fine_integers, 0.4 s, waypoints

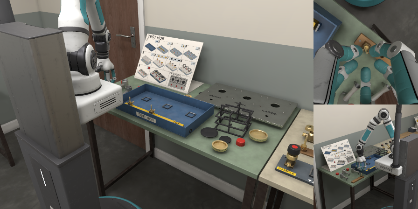R 331 220 108, -10 -1 -99, 27 96 -4, 29, tips 0 -22 146, 21 -6 146, 13 18 147, -13 18 146, -21 -7 146. Base. Camera -418 -760 632, 68 57 -47, 63 -77 -3
33108,22043,10780,-4196,-30131,396,2872,0,-2211,14647,2130,-644,14635,1350,1831,14661,-1323,1785,14625,-2086,-683,14618,0,0,0

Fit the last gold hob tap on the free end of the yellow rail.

33247,22888,3377,-5154,-29933,286,2920,0,-2231,14655,2138,-656,14633,1391,1869,14631,-1331,1779,14625,-2112,-702,14629,-9,-15,2
